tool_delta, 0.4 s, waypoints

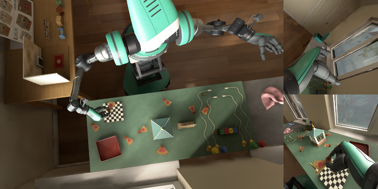R -229 1068 85, 61 71 34, 48 1 -88, 7, tips 16 31 124, 15 60 126, 7 45 62, -10 42 56, -22 41 51. L 634 731 332, 38 7 -92, -92 -12 -38, 96, tips 15 12 123, 21 -106 124, 4 -106 125, -13 -107 122, -28 -104 102. Base. Camera 2022, 0 98 18, 100 0 0

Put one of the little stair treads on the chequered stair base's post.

R495496501501500500493t502518494i504483494m500500500r500500500l501499501 L500500500 B500500500
